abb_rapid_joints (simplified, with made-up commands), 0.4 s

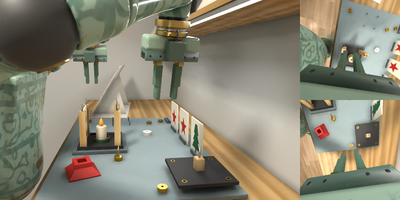R joints 118 48 -84 92 -116 130 -93, 499 -240 244, -3 16 -99, 99 10 -2, 27. L joints 130 28 -84 126 -103 132 -39, 310 129 235, 0 26 -97, 100 0 0, 19. Torso joints 275. Base. Camera 388 -738 322, 15 97 -18, 99 -15 2
T_ROB_R: MoveAbsJ [118.3,47.7,-83.6,92.3,-115.8,130.1,-93.3], v10, fine, tool0;
T_ROB_R: g_MoveTo 27.3;
T_ROB_L: MoveAbsJ [130.2,28.3,-84.5,126.1,-103.0,132.0,-39.1], v10, fine, tool0;
T_ROB_L: g_MoveTo 18.8;
Set_torso [275.4];
Set_base [0.0,0.0,0.0];

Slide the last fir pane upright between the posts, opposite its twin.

T_ROB_R: MoveAbsJ [106.1,39.5,-79.1,81.5,-114.2,116.4,-86.9], v300, fine, tool0;
T_ROB_L: MoveAbsJ [137.7,48.8,-87.7,124.6,-103.6,135.4,-61.1], v300, fine, tool0;
Set_base [0.2,0.1,0.0];
